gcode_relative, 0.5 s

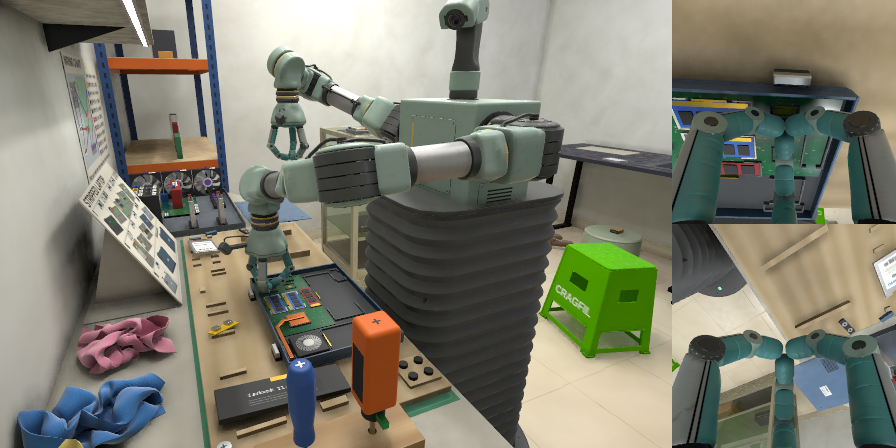R 349 -290 276, 0 0 -100, 50 -86 0, 5, tips 0 -10 133, 9 5 133, -9 6 133. L 482 -53 31, 0 0 -100, 54 -84 0, 2, tips 0 10 132, 7 -4 132, -7 -4 131. Base. Camera 657 737 467, -37 -87 -33, -92 40 0

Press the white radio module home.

T1 G91 G1 X0.0 Y0.0 Z0.0 A0.0 B0.0 C0.0 S5.3
T2 G91 G1 X0.3 Y0.1 Z-6.1 A0.0 B0.0 C0.0 S5.2
